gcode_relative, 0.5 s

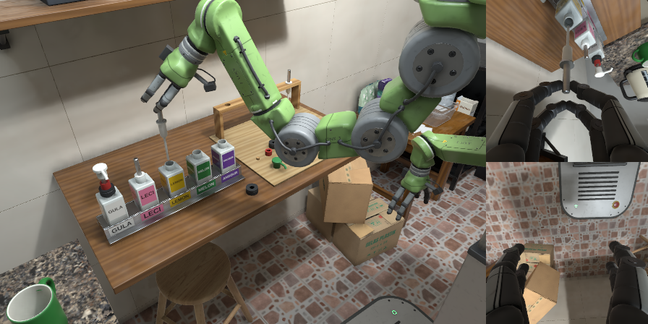R 252 -187 713, 0 0 -100, 0 100 0, 126, tips 18 -74 147, 18 74 147, -18 74 147, -18 -74 147. L 524 559 1222, 40 55 -73, -81 59 0, 6, tips 18 9 146, 18 -13 146, -18 -6 146, -18 4 146. Base. Camera -244 773 1584, 70 -41 -58, -53 -85 -3

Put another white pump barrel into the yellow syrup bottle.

T2 G91 G1 X-2.5 Y-0.5 Z-31.8 A0.0 B-0.7 C0.0 S0.0
